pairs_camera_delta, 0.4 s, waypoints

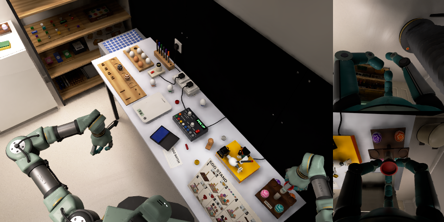R 568 345 1184, 0 58 81, 7 81 -58, 36, tips 0 -25 147, 23 13 146, -22 13 146. L -290 177 1222, 1 58 81, 98 15 -12, 10, tips 0 0 147, 16 -10 109, -16 -10 108. Base. Camera 1362, 0 -58 -81

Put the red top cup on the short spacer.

R: position x=+0 y=+7 z=+10 rotation rx=-0.2 ry=+0.1 rz=-0.7 grip=-15 thumb thumb_x=+1 thumb_y=+10 thumb_z=-4 index index_x=-11 index_y=-9 index_z=-5 middle middle_x=+7 middle_y=-4 middle_z=-3 | L: position x=-1 y=+0 z=+0 rotation rx=-0.1 ry=-0.4 rz=-0.2 grip=-1 thumb thumb_x=+0 thumb_y=+0 thumb_z=+0 index index_x=+0 index_y=+0 index_z=+0 middle middle_x=+0 middle_y=+0 middle_z=+0 | base forward=+0 left=+0 turn_left=+0.0
